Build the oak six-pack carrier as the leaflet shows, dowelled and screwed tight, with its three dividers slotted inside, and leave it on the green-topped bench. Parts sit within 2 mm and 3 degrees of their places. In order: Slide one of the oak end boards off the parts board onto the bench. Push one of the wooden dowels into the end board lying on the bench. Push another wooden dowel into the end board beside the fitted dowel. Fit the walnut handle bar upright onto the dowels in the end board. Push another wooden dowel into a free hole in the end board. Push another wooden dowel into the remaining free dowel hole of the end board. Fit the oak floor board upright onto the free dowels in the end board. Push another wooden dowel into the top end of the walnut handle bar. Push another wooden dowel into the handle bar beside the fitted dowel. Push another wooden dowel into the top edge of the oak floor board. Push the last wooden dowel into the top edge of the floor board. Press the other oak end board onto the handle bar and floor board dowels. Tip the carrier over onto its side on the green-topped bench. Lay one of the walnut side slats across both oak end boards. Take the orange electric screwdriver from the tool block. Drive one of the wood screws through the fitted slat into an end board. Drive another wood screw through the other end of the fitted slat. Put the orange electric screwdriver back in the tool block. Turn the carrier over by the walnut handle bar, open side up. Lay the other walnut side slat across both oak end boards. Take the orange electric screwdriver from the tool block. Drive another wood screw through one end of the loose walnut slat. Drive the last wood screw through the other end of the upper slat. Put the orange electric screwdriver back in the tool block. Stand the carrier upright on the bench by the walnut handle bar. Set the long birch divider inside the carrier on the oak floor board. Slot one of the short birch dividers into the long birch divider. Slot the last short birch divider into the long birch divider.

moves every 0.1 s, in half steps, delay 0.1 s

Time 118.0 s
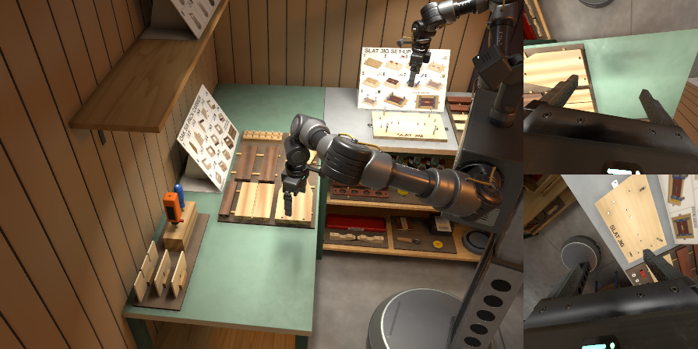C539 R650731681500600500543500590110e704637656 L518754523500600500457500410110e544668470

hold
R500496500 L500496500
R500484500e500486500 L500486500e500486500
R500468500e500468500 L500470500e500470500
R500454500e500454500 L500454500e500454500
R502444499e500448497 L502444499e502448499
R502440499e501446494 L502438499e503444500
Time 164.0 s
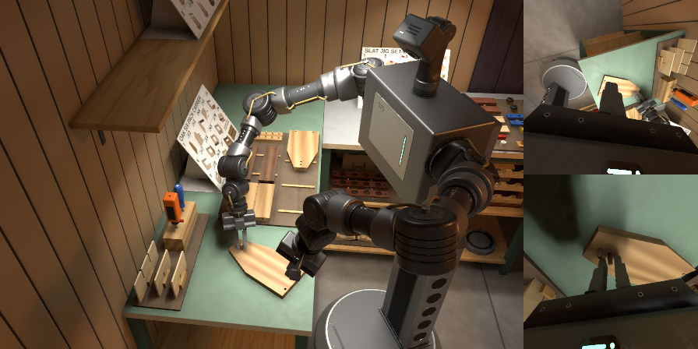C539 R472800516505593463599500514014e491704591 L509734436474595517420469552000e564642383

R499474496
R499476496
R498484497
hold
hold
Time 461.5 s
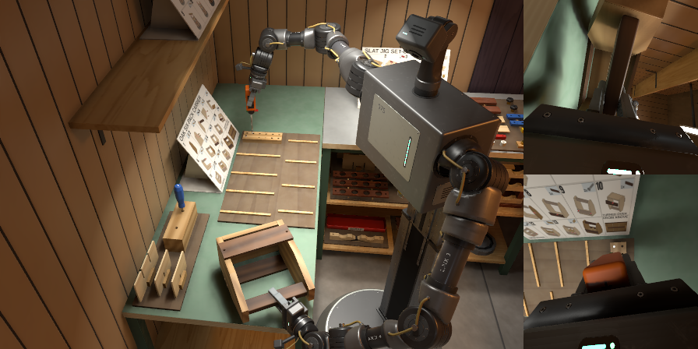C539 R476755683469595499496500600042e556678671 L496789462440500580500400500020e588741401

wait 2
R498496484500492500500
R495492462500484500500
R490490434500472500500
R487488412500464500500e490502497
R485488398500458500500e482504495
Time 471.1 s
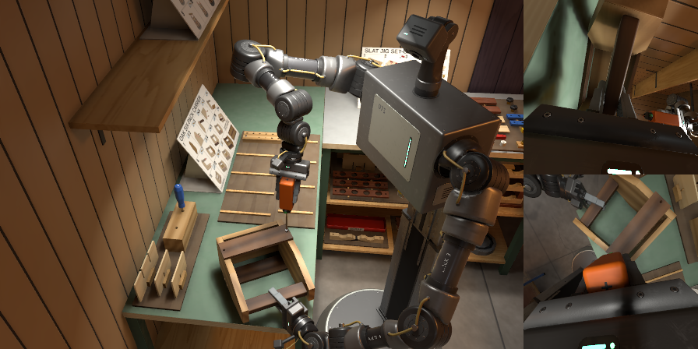C539 R510733504490595470405500530042e483650572 L496789462441500580500400500020e588742401

hold
R500512500
hold
R500514500
hold
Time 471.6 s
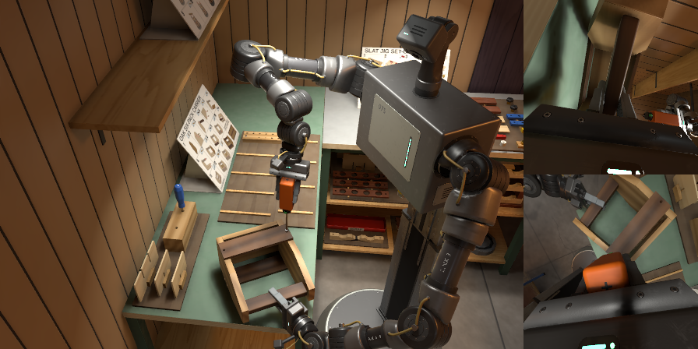C539 R510733504490595470405500530042e483651572 L496789462441500580500400500020e588742401

R500514500
R500514500
R500516500
hold
R500516500
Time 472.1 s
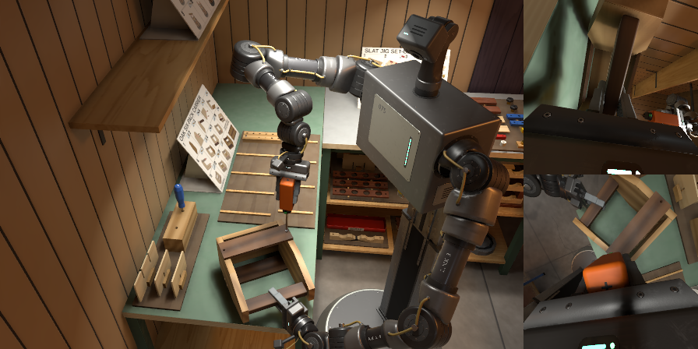C539 R510733504490595470405499530042e483651571 L496789462441500580500400500020e588742401

R500516500
R500516500
R500518500
hold
hold
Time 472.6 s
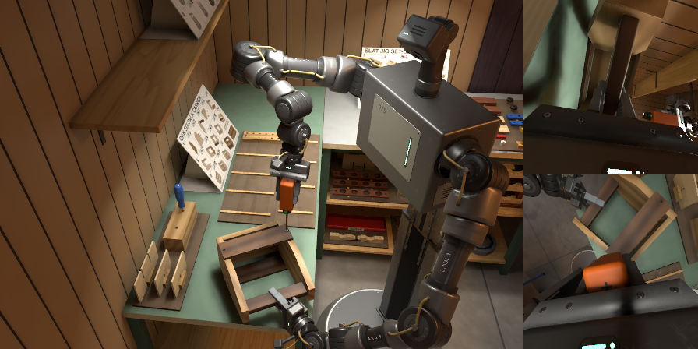C539 R510734504490595470405499530042e483651571 L496789462441500580500400500020e588742401

R500518500
hold
R500518500
R500518500
R500520500
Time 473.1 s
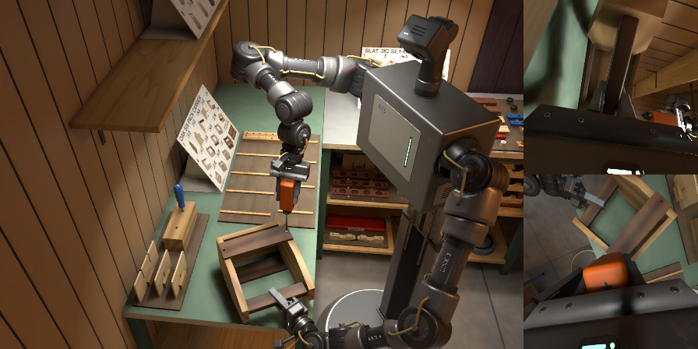C539 R510734504490595470405499530042e482651571 L496789462440500580500400500020e588742401

hold
hold
R498520501
hold
R498520501
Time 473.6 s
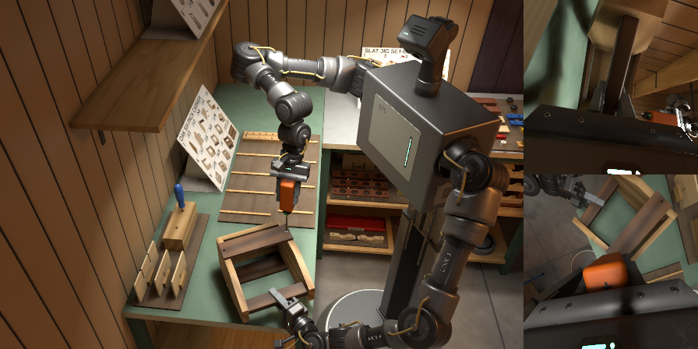C539 R510734504490595470405499530042e482652571 L496789462440500580500400500020e588742401

R500520500
R500522500
hold
hold
R497522500
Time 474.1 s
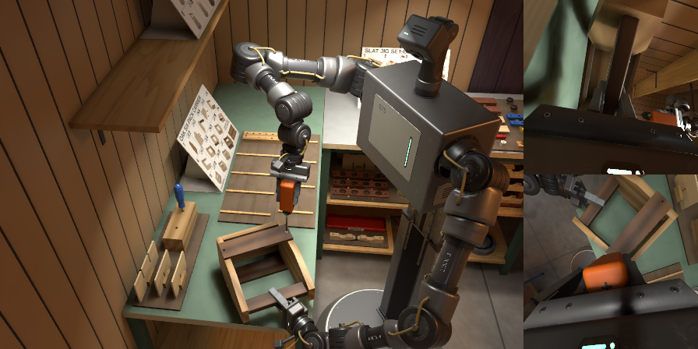C539 R510735504490595470404499529042e482652571 L496789462440500580500400500020e588742401

R497524500
hold
hold
R498526501
R498528501
R498530501
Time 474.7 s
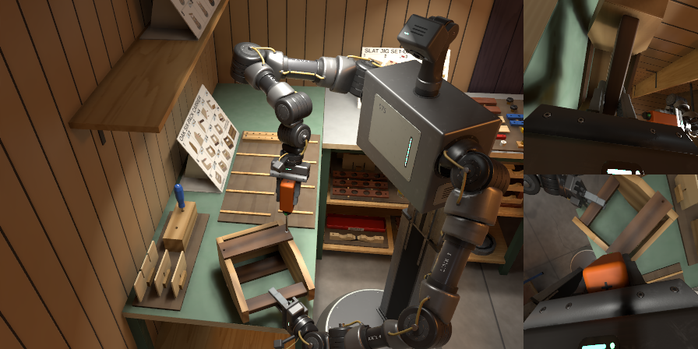C539 R510735504490595470404499529042e482652571 L496789462440500580500400500020e588742401

R497532500
R497498500500502500500 L497502500
hold
hold
R498500501500502500500
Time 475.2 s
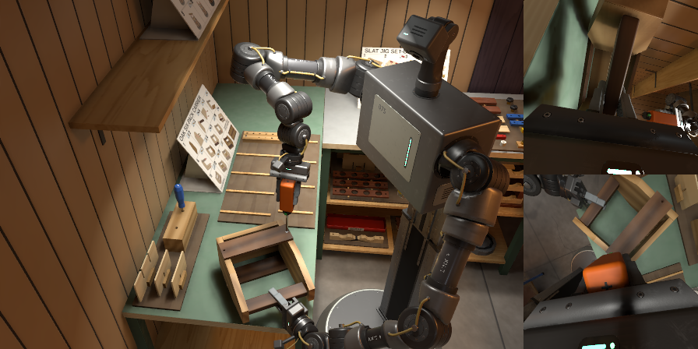C539 R510734504490595470404499529042e482652571 L496789461441500580500400500020e588742401

hold
hold
R500496500499502498500
R500492500499504498500
R500478500
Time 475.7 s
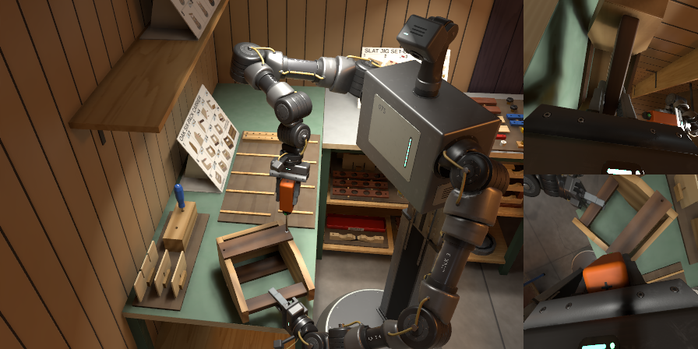C539 R510734504490595470405500531042e482652572 L496789461441500580500400500020e588742401

R496466508
R478466538500504500500
R456476573500508500500
R440488599500512500500
R436494607499512498500
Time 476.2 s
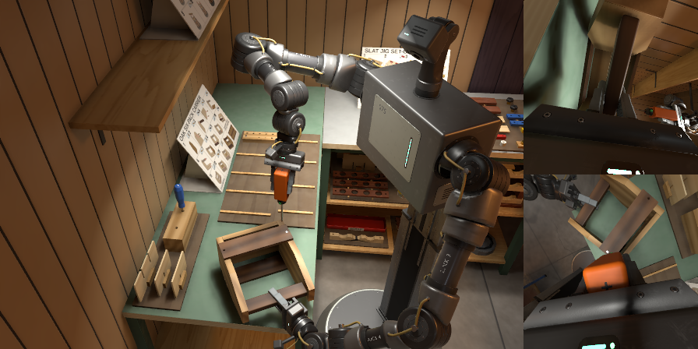C539 R505728512489595470406500535042e483649581 L496790461441500581500400500020e588742402

R434498608500514500500e524516638
R434498605500514500500e534514635
R437498605500514500500
R438500607500514500500
R444504611501514502500
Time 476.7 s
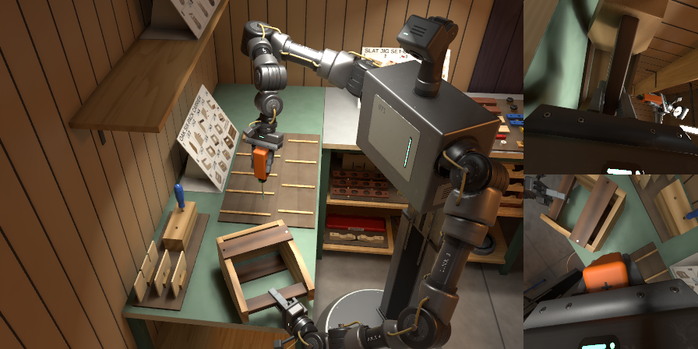C539 R488728541486595471411501546042e491654620 L496789461441500581500400500020e588742401

R449510615501514502500
R455516613500514500500 L500500500
R460522614500516500500e567532592
R467526616500516500500e572530584
R473530617501518502500e574532580
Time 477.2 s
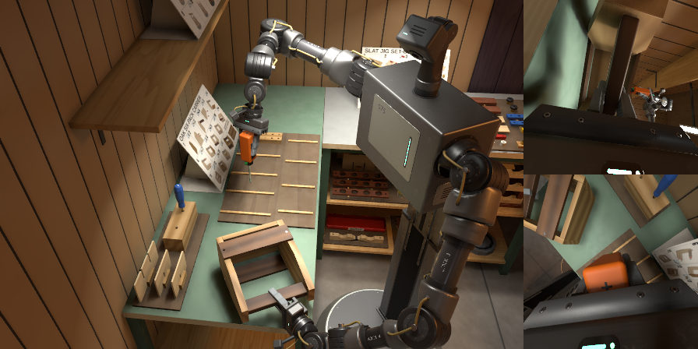C539 R477732565483595473417501556042e503661640 L496789462441500581500400500020e588742401

R478534618500518500500e574534567
R479536615500518500500e574534563
R479534615500518500500e572530554
R479534615503518500500e567524546
R481534616503518500500
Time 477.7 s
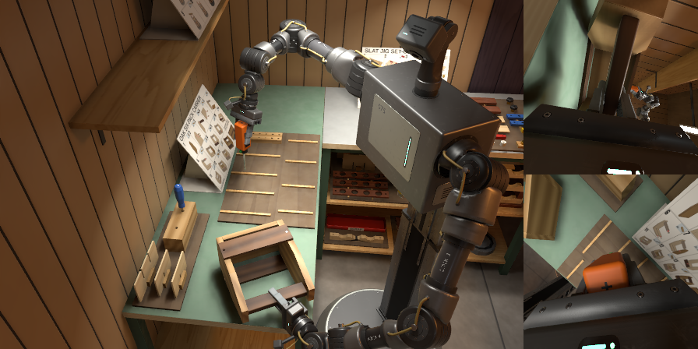C539 R472740593479595475426501567042e521669657 L496789462441500581500400500020e588742401

R484532616500520500500
R487530614500524500500
R492528613500526500500
R494526609501526502500
R496524608501528502500
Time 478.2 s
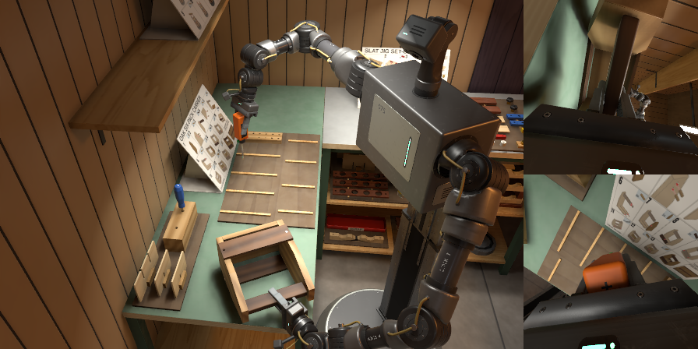C539 R468748621475595480439501579042e536673665 L496789462441500581500400500020e588742401

R499522606501530502500
R501520605500534500500
R505520604500534500500
R505518601500536500500e530510508
R508518602502536499500e529512506
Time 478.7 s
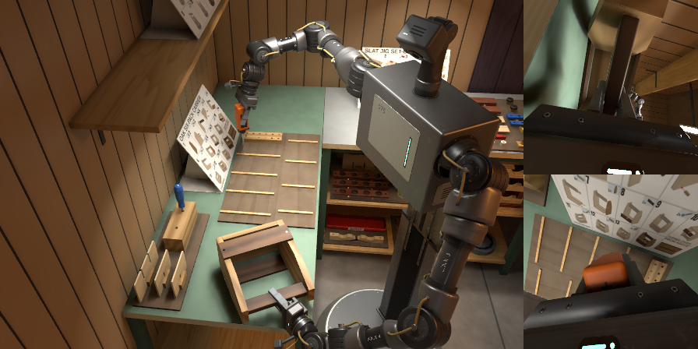C539 R468754647471595487462501592042e546675669 L496789462441500581500400500020e588742401

R507516600500536500500
R509516599500536500500
R509516596501534502500
R508512577503528500500
R505508555502520499500
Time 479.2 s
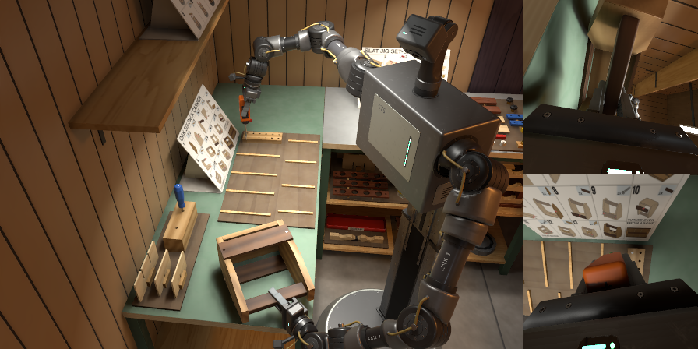C539 R470759673468595497492501600042e551677670 L496789462441500581500400500020e588742401

R502502528
R500498510500504500500
R500496500
hold
hold
hold
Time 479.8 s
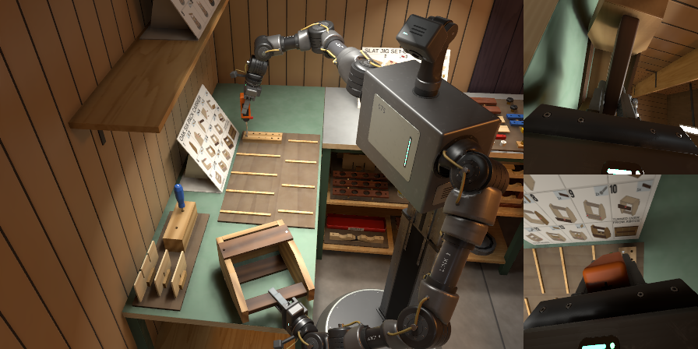C539 R470760676468595498497501600042e551677670 L496789462441500581500400500020e588742401

hold
hold
hold
R500498497
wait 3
R499500508
R497502517501500502500
R494506526
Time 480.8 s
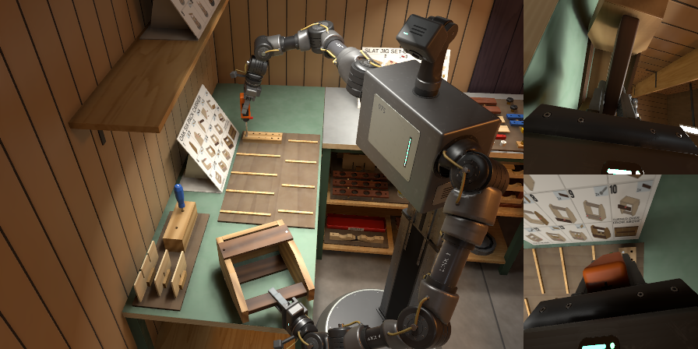C539 R470760678468595498497501600042e550677670 L496789462441500581500400500020e588742401

R495508531
R493508532502500499500
R496506525
R498500514
hold
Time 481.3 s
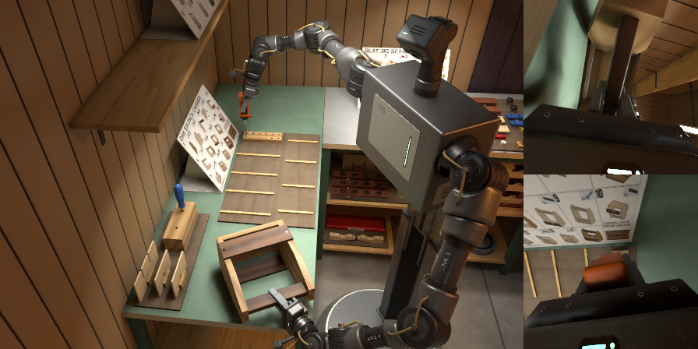C539 R468762684468595499497500600042e547676669 L496789462441500581500400500020e588742401

hold
hold
hold
R500502500
R500506500
R500508500
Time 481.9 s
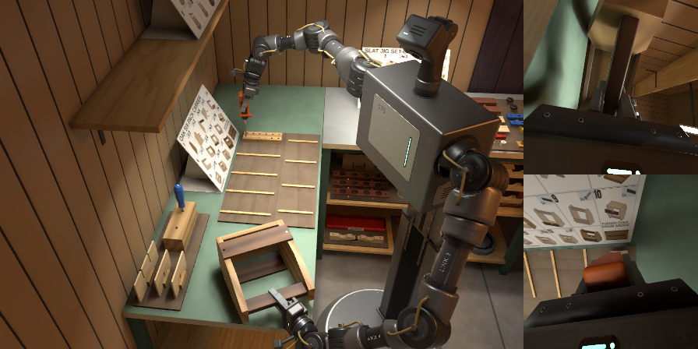C539 R469763684468595499497500600042e547676669 L496789462441500581500400500020e588742401

R502508499
R502510499
R502510499
hold
hold
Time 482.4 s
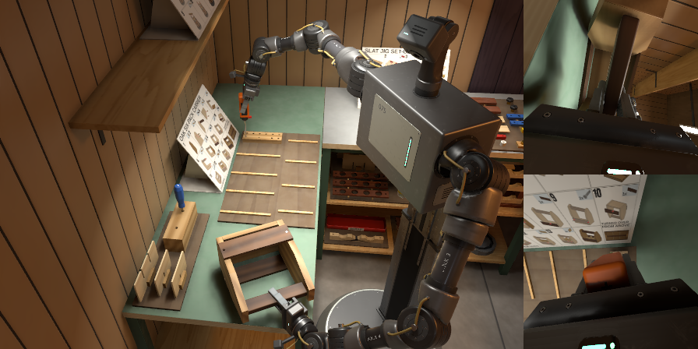C539 R469764684468595500497499600042e546676669 L496789461441500581500400500020e587742402

R501510502
hold
hold
hold
R501498502
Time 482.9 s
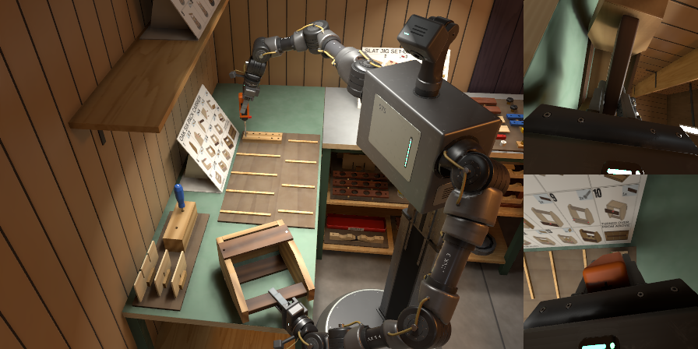C539 R468764684468595500497499600042e546676669 L496790461441500580500400500020e588742402

R503486500
R501470502
R502454499
R500454497
R500462497
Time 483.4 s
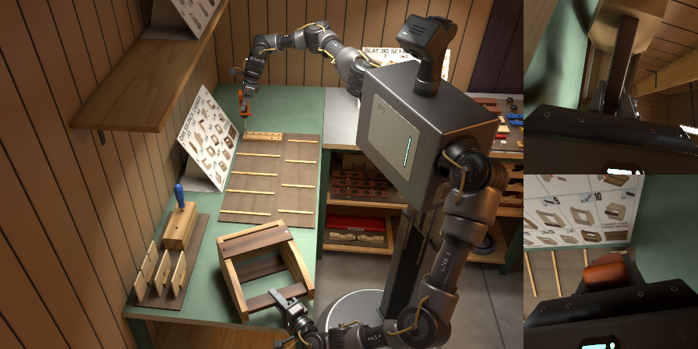C539 R469758684468595499497500600042e548676670 L496789462441500580500400500019e588742401

R500478500
hold
hold
hold
hold
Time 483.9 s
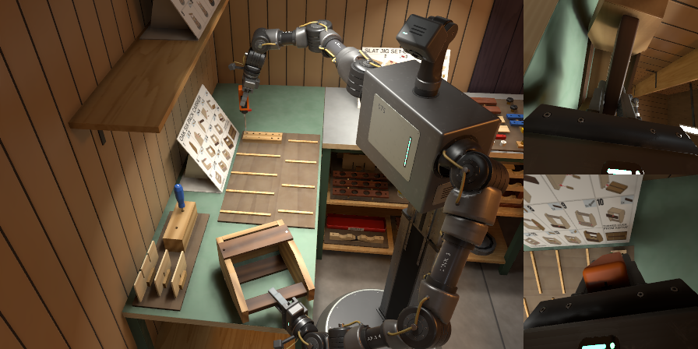C539 R469755684468595499497500600042e548675670 L496789462441500580500400500020e588742401

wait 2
R499496481500494500500
R498494460500486500500
R496490425501474502500e508508501
R496488397500466500500
R498486379500462500500
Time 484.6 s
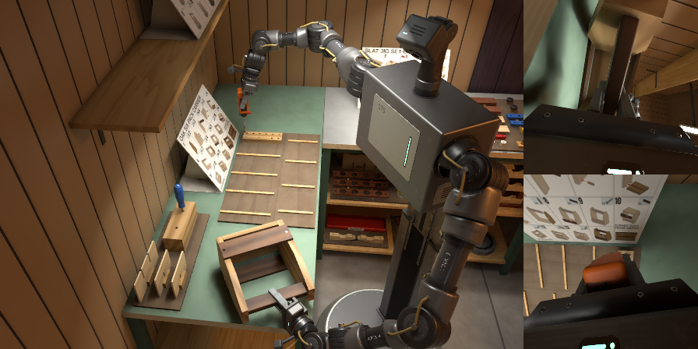C539 R468754675468595496486499599042e549676670 L496789462441500580500400500020e588741401

R498486372499458498500
R497486370500458500500
R495484371498458501500
R495484371500460500500
R495482371499462498500
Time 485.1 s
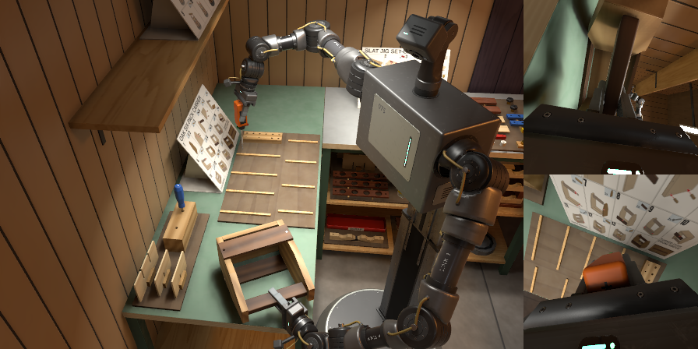C539 R467751644471595486454499589042e546675669 L496789462441500580500400500020e588742401

R492478371499466498500
R491476372499468498500
R487472374500472500500
R486470376500476500500
R484468377498480501500e426478457 Le500500500
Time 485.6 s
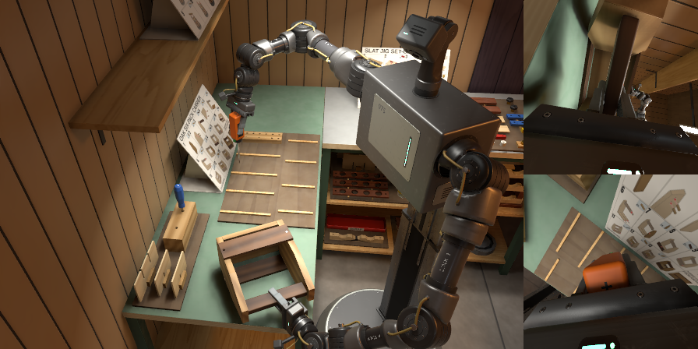C539 R464745611477595479431499572042e529672661 L496789462441500580500400500019e588742401

R484466379500484500500
R480462382500486500500
R480460382500488500500
R480460382497490500500
R480460382498490501500
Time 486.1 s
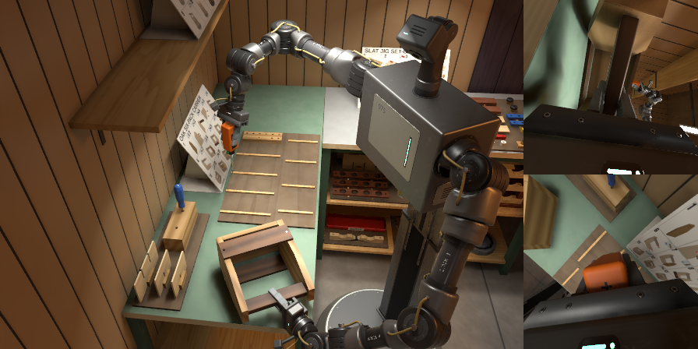C539 R459737582479595476423499564042e510666647 L496789461441500580500400500020e588742402

R479460380500490500500e427462414
R479460380500490500500
R480460382500490500500
R485462381500490500500
R490466382498492501500
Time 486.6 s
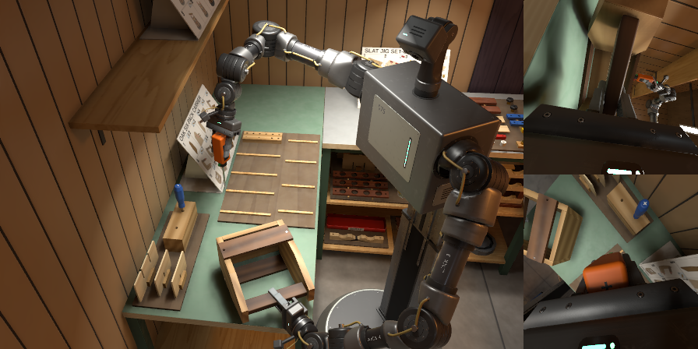C539 R455728554482595474418500557042e494658626 L496789461441500580500400500020e588742401

R497472377498494501500
R507478375498494501500e461476396
R514482375500494500500e467472391
R523488376e477460391
R530492379e482468388
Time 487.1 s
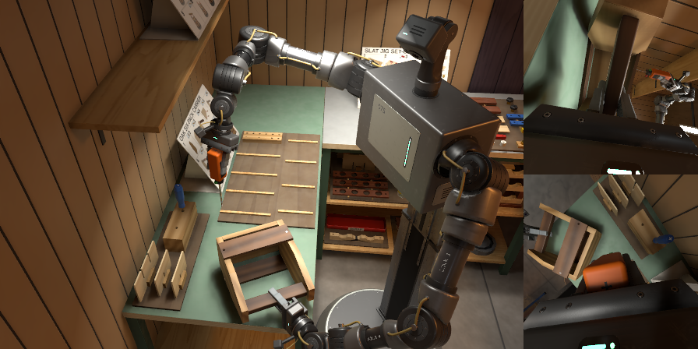C539 R456724527483595473415500553042e486653606 L496789461441500580500400500020e588742401

R535496380e486480390
R538500380e490492389
R534504385e496496390
R526506394
R508510421
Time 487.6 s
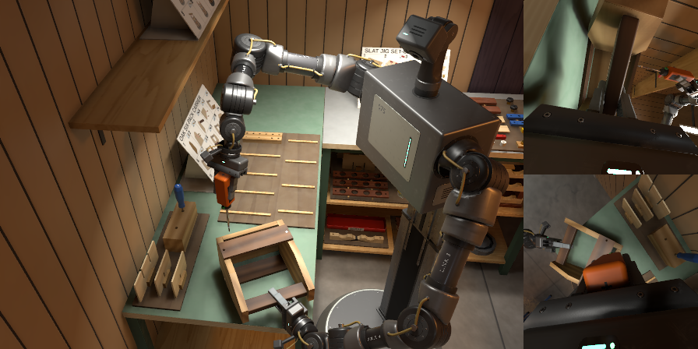C539 R464724496483595473415500553042e483649574 L496790461441500580500400500020e588742401

R494512450
R491508480
hold
hold
R501498502
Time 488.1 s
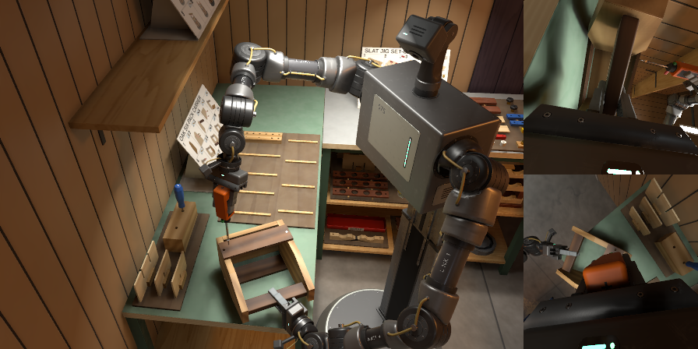C539 R463726489483595473415500553042e483650567 L496790461441500581500400500019e588742401

hold
L500500500
R500498500
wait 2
R494500495
R486502488501500502500
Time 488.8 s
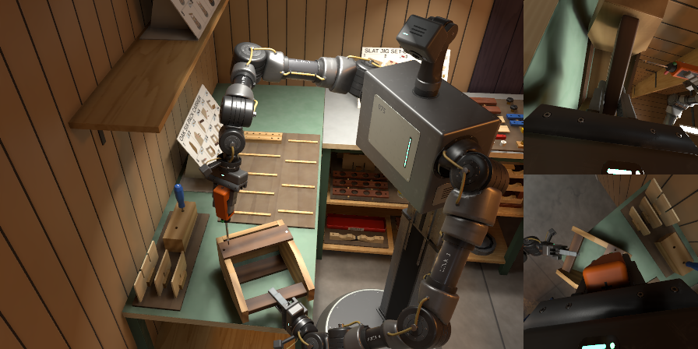C539 R463726489483595473415500553042e483651567 L496789462441500581500400500020e588742401

R481504484
R481504484
hold
R497498495
hold
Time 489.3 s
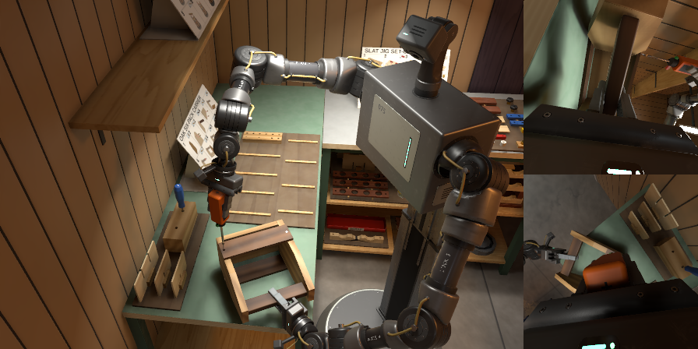C539 R459728486483595473415499553042e483652563 L496790461441500580500400500020e588742401

hold
hold
R501500502
R501504502
R501508502
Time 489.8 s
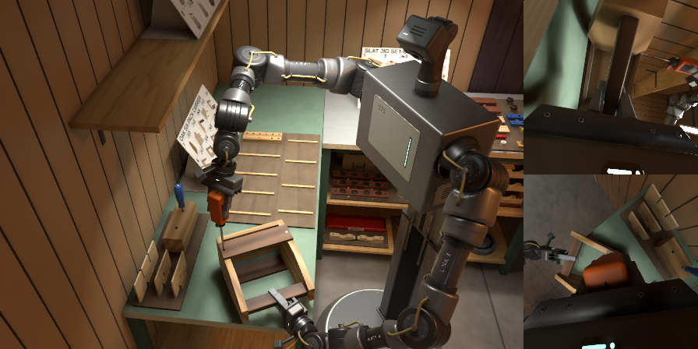C539 R459728486482595473415499553042e483652563 L496790461441500580500400500020e588742401

R503510500
R502510499
R500510500
R500510500
R501508502
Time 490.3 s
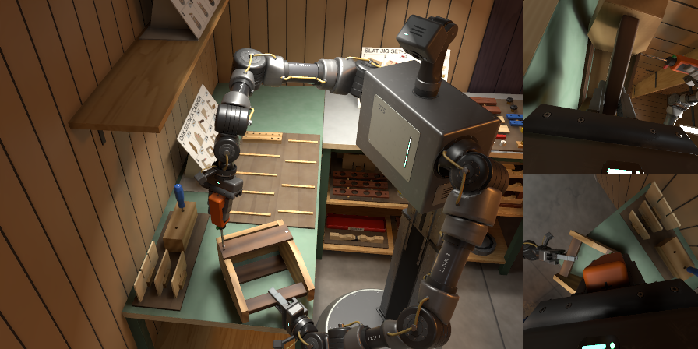C539 R459731486482595473415499553042e483654563 L496789461441500580500400500020e588742401

hold
hold
hold
hold
hold
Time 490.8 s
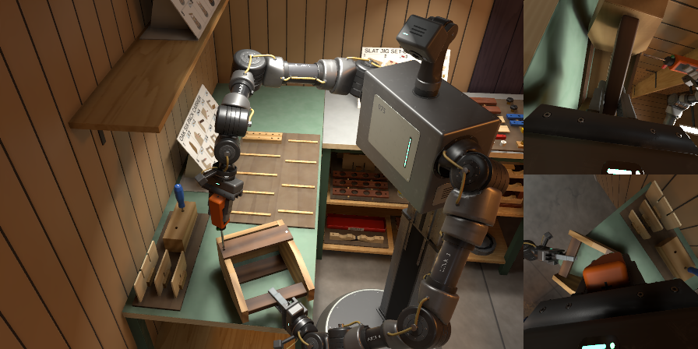C539 R459732486482595473415499553042e483654563 L496789461441500580500400500020e588742401

hold
R502496499
R502498499
R502500499
R500502500
hold
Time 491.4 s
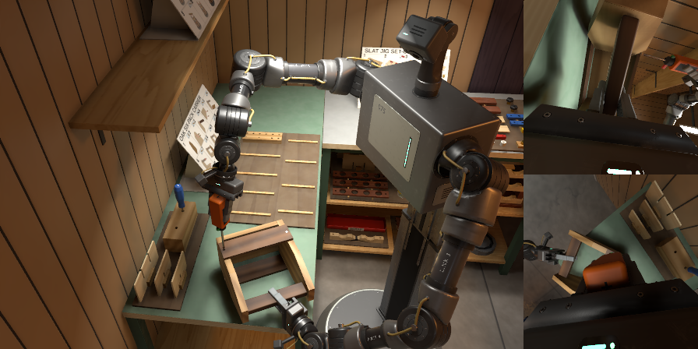C539 R459732486482595474415499553042e483654563 L496789461441500580500400500020e588742401

R500504500
hold
R500506500
hold
R500506500
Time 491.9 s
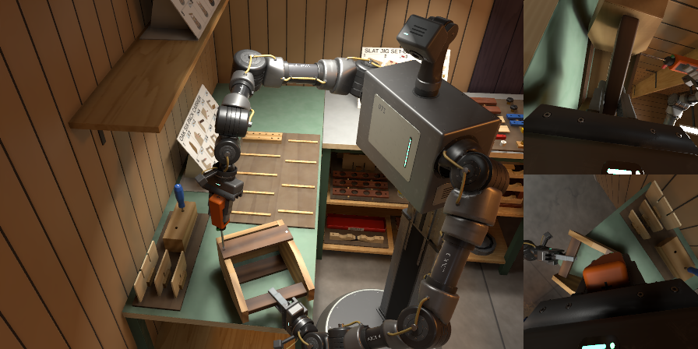C539 R459732486482595473415499553042e483655563 L496789461441500580500400500020e588742401

R500506500
R500508500
hold
R500510500
hold
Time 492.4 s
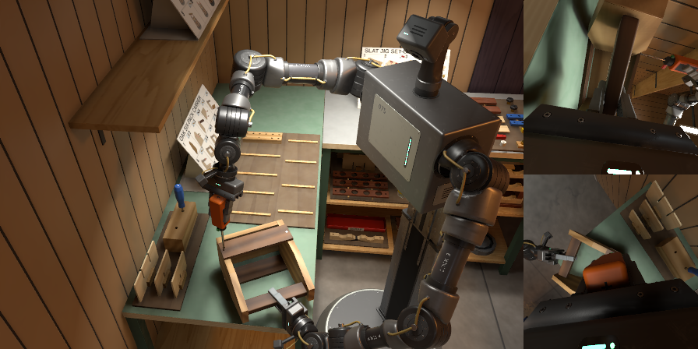C539 R460732486482595474415499553042e483655563 L496789462441500580500400500020e588742401

hold
R499512498
hold
R500512500
R498512501
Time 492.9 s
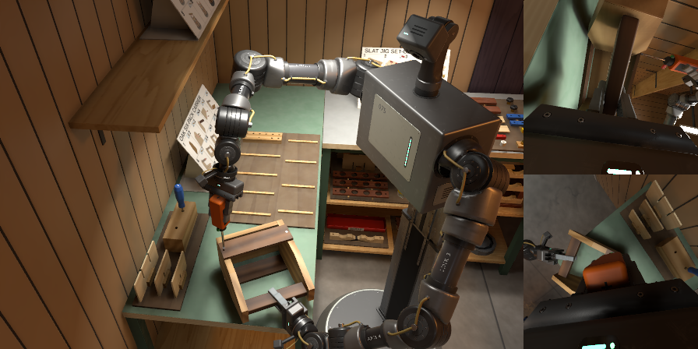C539 R460732486482595474415499553042e483655563 L496789462441500580500400500020e588742401

R498512501499500498500
hold
hold
hold
hold
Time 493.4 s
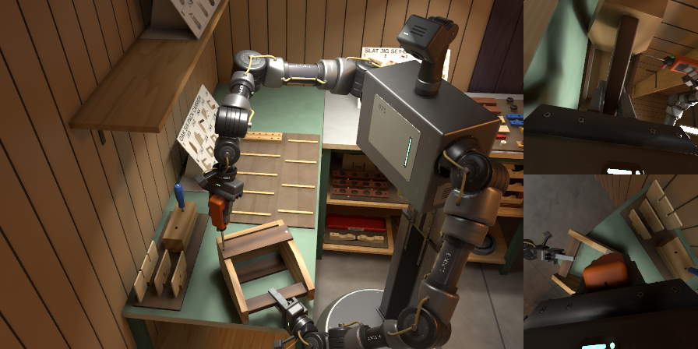C539 R459732486483595474415499553042e483655563 L496789462441500580500400500020e588742401

hold
hold
R500512500
hold
R500514500
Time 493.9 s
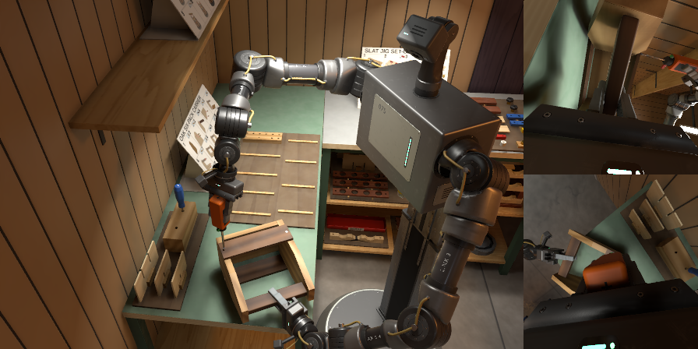C539 R460733486483595474415499553042e483655563 L496789462441500580500400500020e588742401

hold
R499514498
hold
R499516498
hold
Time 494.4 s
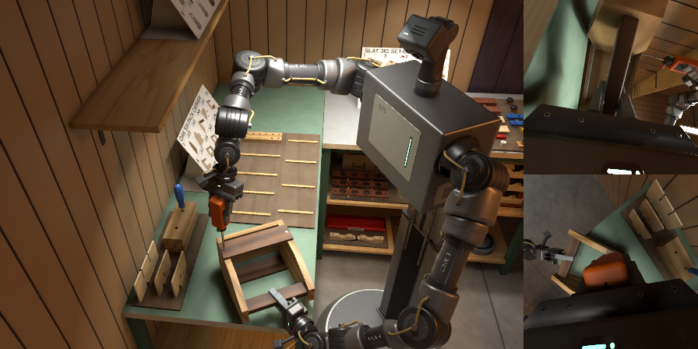C539 R460733486483595474415499553042e483655563 L496789462441500580500400500020e588742401

R498516501
R498516501
R498518501
hold
hold
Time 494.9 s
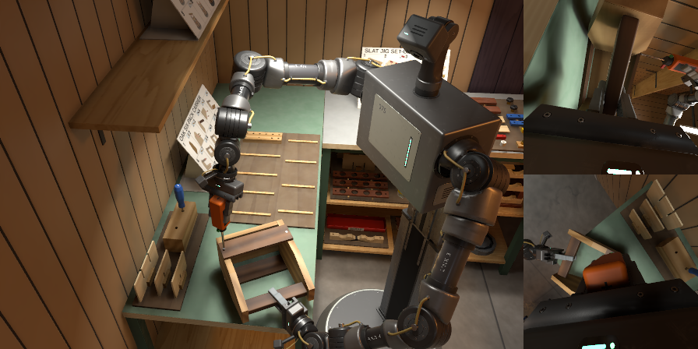C539 R460733486483595474415499552042e483655563 L496789462441500580500400500020e588742401

R499518498
hold
R499520498
R498520501
R498520501
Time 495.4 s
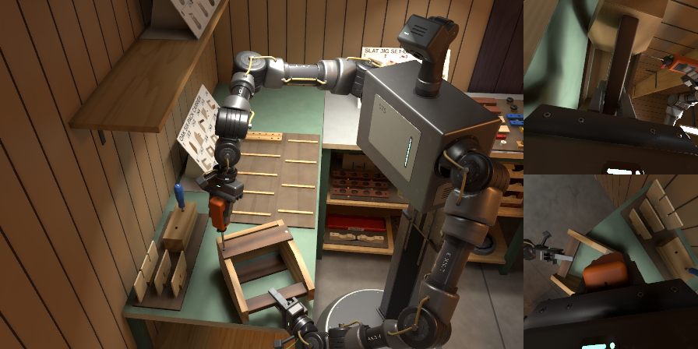C539 R460733486483595474415499552042e483656562 L496789462441500580500400500020e588742401

hold
R497520500
R497522500
hold
R500522500
